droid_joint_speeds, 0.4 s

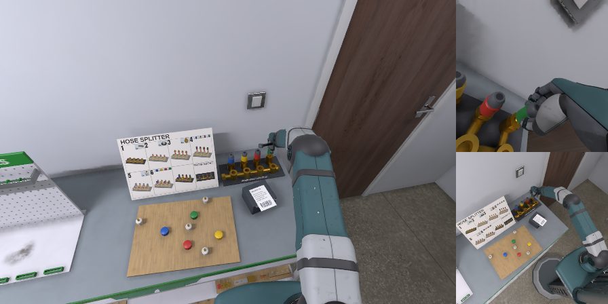R joints 6 72 61 5 0, 808 -63 115, 8 -1 -100, 99 -10 8, 22, tips 15 28 124, 24 65 125, 7 65 125. Torso joints 835. Base. Camera 21 172 928, 69 -1 -73, -2 -100 0

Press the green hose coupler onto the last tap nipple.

[0.00, 0.07, -0.06, -0.01, 0.00, 0.93, 0.000, 0.000, 0.000, 0.000, 0.000, 0.000, 0.000, 0.000, 0.000, 0.000, 0.000, 0.000, 0.000]
